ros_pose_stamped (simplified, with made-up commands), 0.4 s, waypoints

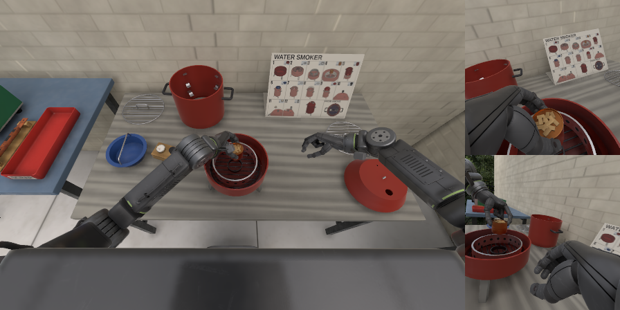R 464 -264 199, -17 55 -82, 80 56 21, 14, tips 13 26 105, 20 52 105, 5 53 105, -8 34 56, -18 33 50. L 466 -10 214, 0 -53 -85, -100 -1 0, 43, tips 14 -10 105, 20 -66 105, 5 -66 105, -9 -36 47, -18 -35 43. Base. Head 0 59. Camera 121 -1 754, 51 0 -86, 0 -100 0
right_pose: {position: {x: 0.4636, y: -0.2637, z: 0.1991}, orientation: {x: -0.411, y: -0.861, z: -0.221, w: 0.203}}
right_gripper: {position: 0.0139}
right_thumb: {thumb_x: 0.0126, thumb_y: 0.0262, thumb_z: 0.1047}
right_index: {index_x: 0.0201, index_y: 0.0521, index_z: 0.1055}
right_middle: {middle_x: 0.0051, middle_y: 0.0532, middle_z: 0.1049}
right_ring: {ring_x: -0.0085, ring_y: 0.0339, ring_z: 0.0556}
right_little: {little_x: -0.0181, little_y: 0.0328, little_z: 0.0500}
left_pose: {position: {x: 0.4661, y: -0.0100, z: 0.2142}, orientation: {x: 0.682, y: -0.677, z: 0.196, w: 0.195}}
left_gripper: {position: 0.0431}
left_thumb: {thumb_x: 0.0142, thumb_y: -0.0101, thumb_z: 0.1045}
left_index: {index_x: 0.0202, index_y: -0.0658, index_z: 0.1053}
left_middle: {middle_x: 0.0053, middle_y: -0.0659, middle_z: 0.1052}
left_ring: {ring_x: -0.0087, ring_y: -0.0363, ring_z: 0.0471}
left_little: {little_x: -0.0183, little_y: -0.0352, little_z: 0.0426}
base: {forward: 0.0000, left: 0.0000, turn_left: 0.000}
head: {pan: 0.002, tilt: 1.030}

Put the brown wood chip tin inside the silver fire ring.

right_pose: {position: {x: 0.4638, y: -0.2638, z: 0.1991}, orientation: {x: -0.411, y: -0.861, z: -0.221, w: 0.203}}
right_thumb: {thumb_x: 0.0128, thumb_y: 0.0254, thumb_z: 0.1048}
right_index: {index_x: 0.0201, index_y: 0.0519, index_z: 0.1054}
right_ring: {ring_x: -0.0085, ring_y: 0.0339, ring_z: 0.0550}
right_little: {little_x: -0.0179, little_y: 0.0328, little_z: 0.0501}
left_pose: {position: {x: 0.4656, y: -0.0070, z: 0.1813}, orientation: {x: 0.678, y: -0.681, z: 0.209, w: 0.182}}
left_gripper: {position: 0.0285}
left_thumb: {thumb_x: 0.0142, thumb_y: -0.0341, thumb_z: 0.0995}
left_index: {index_x: 0.0188, index_y: -0.0535, index_z: 0.1032}
left_middle: {middle_x: 0.0051, middle_y: -0.0536, middle_z: 0.1021}
left_ring: {ring_x: -0.0089, ring_y: -0.0357, ring_z: 0.0468}
left_little: {little_x: -0.0180, little_y: -0.0352, little_z: 0.0426}
head: {pan: -0.001, tilt: 1.031}
